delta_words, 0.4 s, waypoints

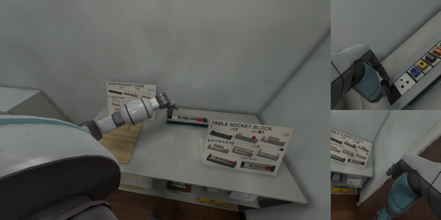R 465 144 -284, 0 100 0, 56 0 83, 119, tips 21 -14 152, 30 130 154, 6 130 154. L 41 664 645, 0 100 2, -35 2 -94, 4, tips 13 -39 152, 25 -72 154, 9 -55 79. Base. Head 34 44. Camera 731, 0 70 72, 100 0 0

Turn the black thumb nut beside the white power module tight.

R left 3 up 1 tipaway 0t500500500i500500500m500500500 L left 7 up 1 away 4 cw 12 close 4t511472491i504525489m500500500 B500500501
